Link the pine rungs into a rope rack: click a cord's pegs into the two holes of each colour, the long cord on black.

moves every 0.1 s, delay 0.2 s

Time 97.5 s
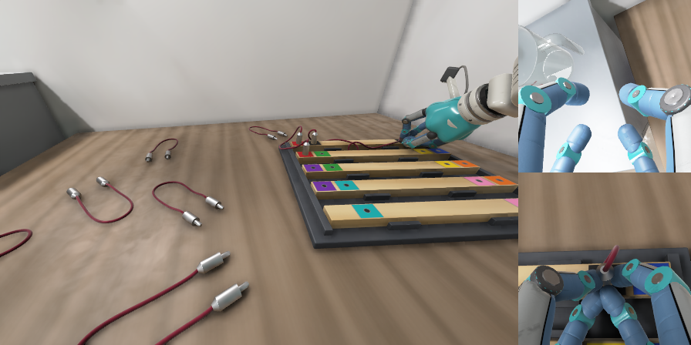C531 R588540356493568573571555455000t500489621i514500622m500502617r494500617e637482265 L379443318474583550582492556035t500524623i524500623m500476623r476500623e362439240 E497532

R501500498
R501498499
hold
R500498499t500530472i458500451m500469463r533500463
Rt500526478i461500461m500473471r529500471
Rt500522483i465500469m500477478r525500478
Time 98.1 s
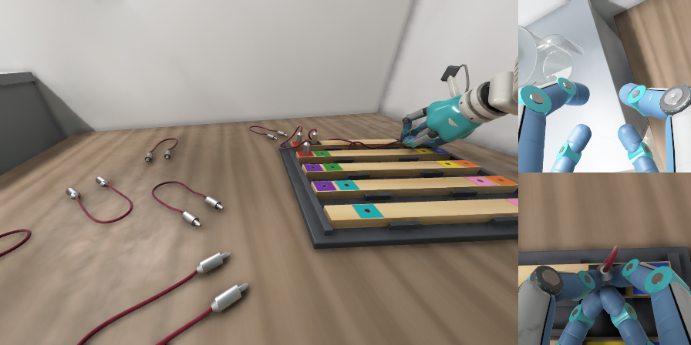C531 R588540355493569572570554454000t500489621i514500622m500502617r494500617e637481265 L379443318474583550582492556035t500524623i524500623m500476623r476500623e362439240 E497532

Rt500518487i469500475m500482484r521500484 L503503499497503498500
R500497500t500505496i486500490m500498497r504500497 L507509499493508495500
R500496500t500491501i505500499m500517505r487500504 L515519499490515496500
Rt500487503i510500501m500521506r483500505 L523530499490522499500
R500496499t500486503i511500502 L531540498491529501500
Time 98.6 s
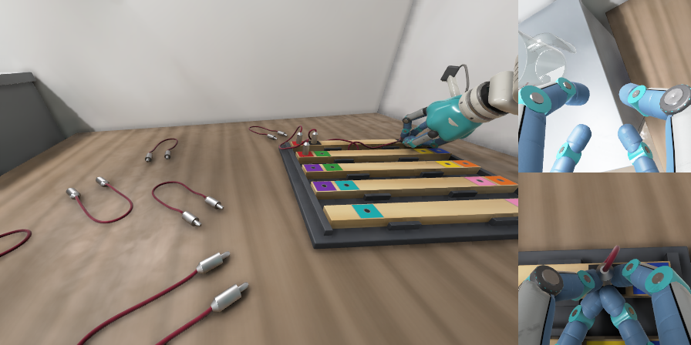C531 R588539355493570572570554454001t500489621i514500622m500503617r493500618e637481265 L380445318479586547585492552035t500524623i524500623m500476623r476500623e362439241 E497532

Rt500490502i510500502m500511503r490500503 L537547497494535500500
R500496497t500498500i503500501m500508502 L540551497497538503500
R501494494r498500500 L540551496501537508500
R501490488t500502500i498500500m500505501 L541551496505536511500
R501485482 L540551496506535512500
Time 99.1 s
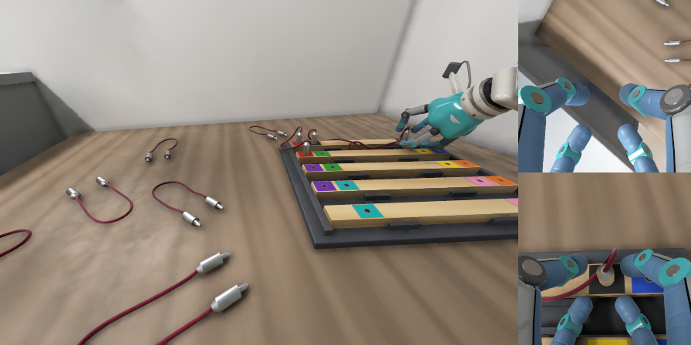C531 R588538355493569572571554454036t500474623i525500623m500523623r476500623e638479264 L401472317503592539600500492035t500524623i524500623m500476623r476500623e359446240 E497532

R500474483500501501500t500501500m500499500 L541551496502534518500e506513527
R501463488499503503500 L542552497497533526500e518514550
R501460498498509508500 L541551499495530535500
R500462507497516514500m500498500 L538551499495527541500
R501470513496523520500m500499500 L531550499494522541500
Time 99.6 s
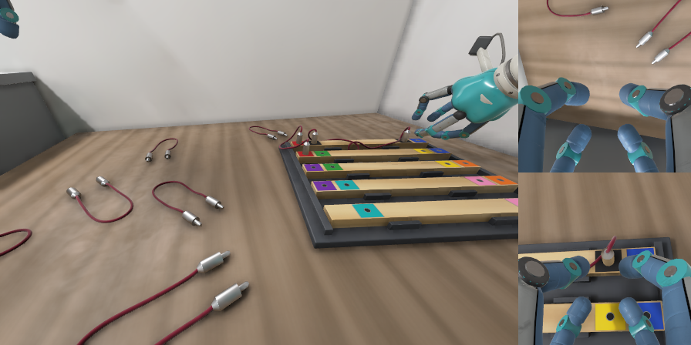C531 R589524348494570571567556451036t500476623i524500623m500525623r476500623e641470259 L423501316495592539568532434035t500524623i524500623m500476623r476500623e367454261 E497532

R503477514496530525500 L523549499494516538500e562515557
R504483508496534528500 L513547500496511533500e559506543
R507488498497535529500 L503542501498508526500e550501530
R508490492497535529500 L498532500499505516500e534502516
R508491489497536528500 L498520500499503507500e518502508
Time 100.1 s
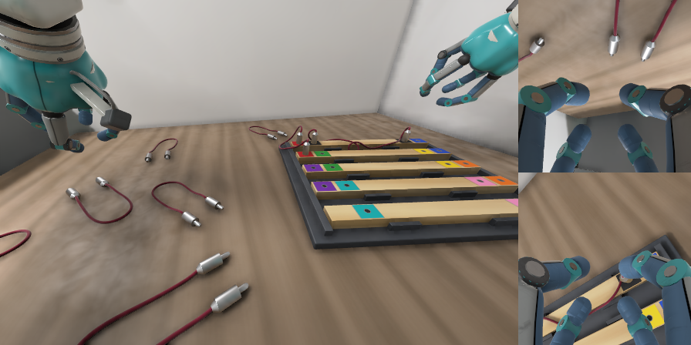C531 R590512353498573568505568427035t500476623i524500623m500524623r476500623e639469261 L434528316447576539510551415035t500524623i524500623m500476623r476500623e397461289 E497532

R508491489498537528500e503497494 L498510500
R509493489498537527500e503497494 L499503499499501500500
R509492489499537527500e503495493 L500499499
R508493488499537527500e502498495
R508492489500538527500e503497493
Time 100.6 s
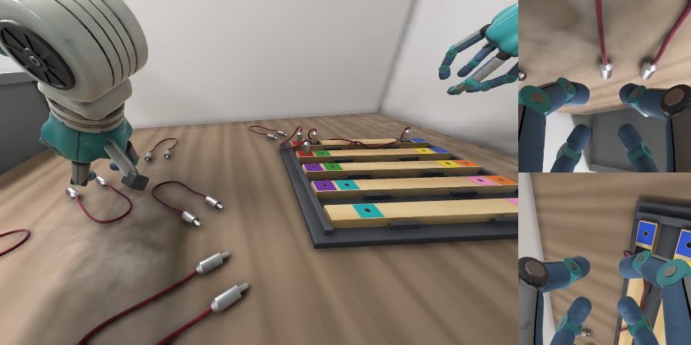C531 R595508348504576565434551445035t500476623i524500623m500524623r476500623e640468259 L433536316441570541501551414035t500524623i524500623m500476623r476500623e402461291 E497532

R509492489501538526500e503498493
R509492489501538526500e502498494
R508492489501539526500
R508492489502539525500
R509492489503539525500
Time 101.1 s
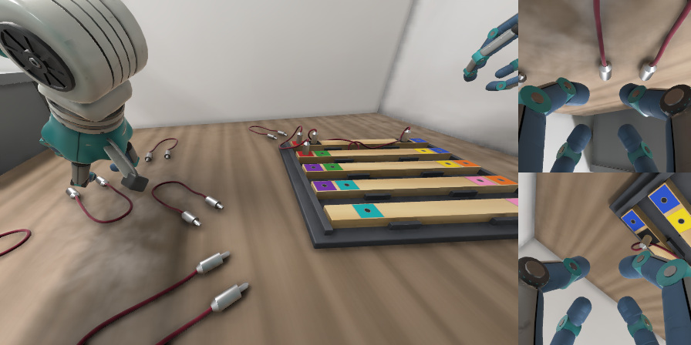C531 R599505342509579561400506508035t500476623i524500623m500524623r476500623e642466255 L433536316442570540501550414035t500524623i524500623m500476623r476500623e402462291 E497532

R509492489504539525500
R509492488504540524500
R508492489504540524500
R508492489505540523500
R508493490505536521500
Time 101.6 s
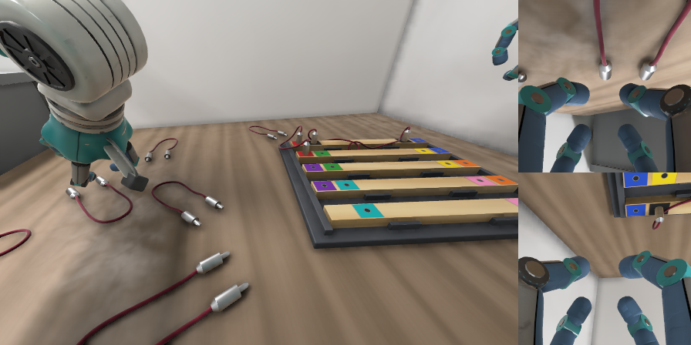C531 R604501336515581557439463570035t500476623i524500623m500524623r476500623e643464251 L433536316442570540501550414035t500524623i524500623m500476623r476500623e402461291 E497532

R507493491505532518500
R505495493503524513500
R503496495502515509500
R502497497502508505500
R501498498501503501500
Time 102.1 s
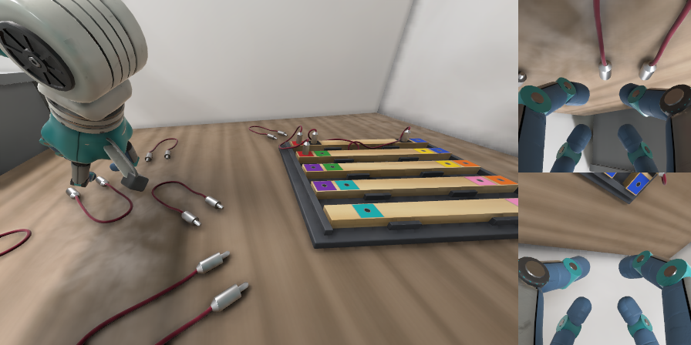C531 R608498331520583553507445584035t500476623i524500623m500524623r476500623e644463248 L433536316442570540501550414035t500524623i524500623m500476623r476500623e402461291 E497532

hold
hold
L496505503500499500500
L491512506
L487518508
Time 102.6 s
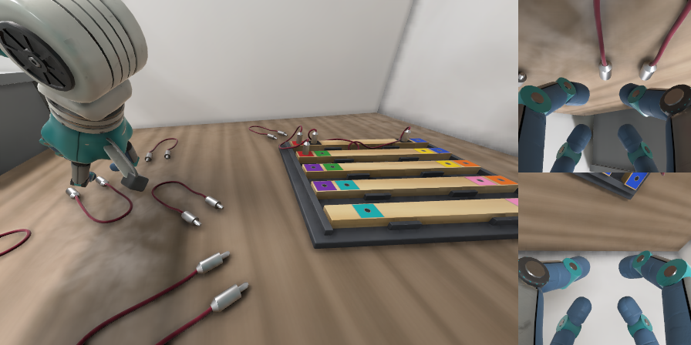C531 R609498331520583552515445582035t500476623i524500623m500524623r476500623e644462248 L433536316442570540501550414035t500524623i524500623m500476623r476500623e402461291 E497532

L487519509499499499500
L491514507
L494508504500500500500
hold
hold
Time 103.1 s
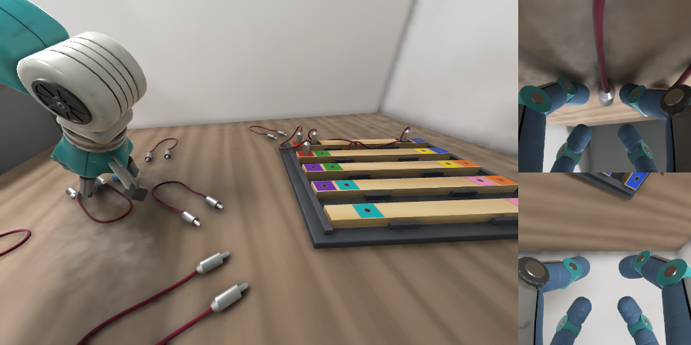C531 R609498331520583552515445582035t500476623i524500623m500524623r476500623e644462248 L427545321441571539503550413034t500523623i524500623m500476623r476500623e399466290 E497532

hold
L499501499t500493501i493500501m500509500r509500500
L499502500t500489501i489500501m500512500r513500500
L499503500t500489500i489500500m500513499r513500499
L500503499t500493496i490500495m500511495r512500494
R500499500 Lt500480485i471500478m500527479r528500478
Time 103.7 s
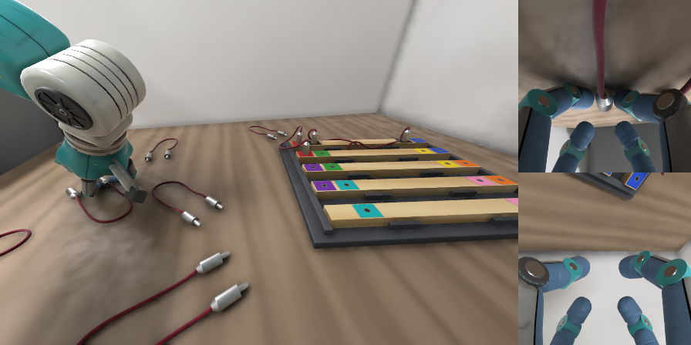C531 R609498331520583552515445582035t500476623i524500623m500524623r476500623e644462248 L427545321441571539503550413021t500516624i518500623m500481624r482500624e399467290 E497532

L499504499t500469472i459500457m500536460r536500460
Lt500467469i458500453m500533461r533500461
L500502498t500469471m500532464r531500465
L500503498t500472473m500532465
Lt500472474r530500466
